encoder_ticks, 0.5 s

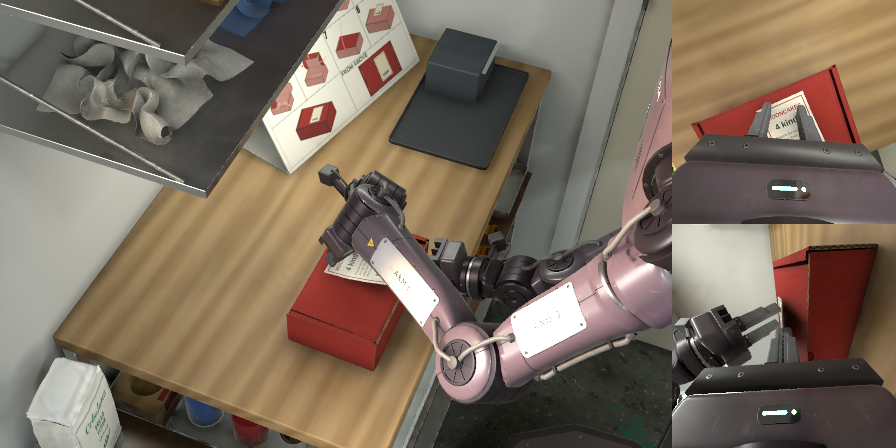R joints -23 -8 -34 84 37 12 87, 439 -27 915, 96 -6 -28, -28 1 -96, 0. L joints 34 12 -54 74 -47 -54 67, 528 -31 912, 32 -20 -93, -53 -85 0, 36. Torso joints 906. Base. Camera 206 915 2135, 22 -62 -76, -94 -33 0
1783,1962,1659,3002,2472,2190,3041,0,2436,2182,1432,2888,1517,1437,2813,36,906,0,0,2048

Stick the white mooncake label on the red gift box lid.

1784,1962,1660,3002,2472,2189,3041,11,2436,2180,1421,2878,1536,1446,2803,36,906,0,0,2048
